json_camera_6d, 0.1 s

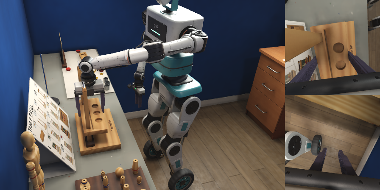R -33 74 2188, -3 84 54, -46 -49 74, 42. L -254 82 1364, -3 84 54, 96 -13 26, 104. Base. Camera 1728, 3 -84 -54
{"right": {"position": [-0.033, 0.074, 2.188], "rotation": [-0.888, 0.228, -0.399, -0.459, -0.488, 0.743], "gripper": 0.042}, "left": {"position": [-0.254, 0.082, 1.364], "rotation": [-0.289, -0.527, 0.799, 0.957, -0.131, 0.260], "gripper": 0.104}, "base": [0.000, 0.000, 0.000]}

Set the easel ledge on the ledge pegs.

{"right": {"position": [-0.034, 0.074, 2.188], "rotation": [-0.888, 0.228, -0.399, -0.459, -0.488, 0.743], "gripper": 0.042}, "left": {"position": [-0.254, 0.085, 1.365], "rotation": [-0.289, -0.520, 0.804, 0.957, -0.134, 0.258], "gripper": 0.115}, "base": [0.000, 0.000, 0.000]}
